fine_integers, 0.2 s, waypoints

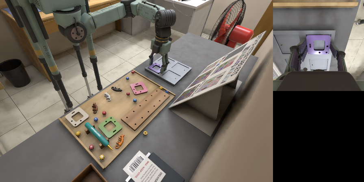R 613 249 32, 0 0 -100, -100 -6 0, 71. Base. Camera 996 -302 520, -48 50 -72, 70 72 3
61289,24885,3200,22894,-21456,10,7121,0,0,0

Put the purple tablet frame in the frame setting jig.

61299,24888,3228,22901,-21459,20,7939,-61,38,0
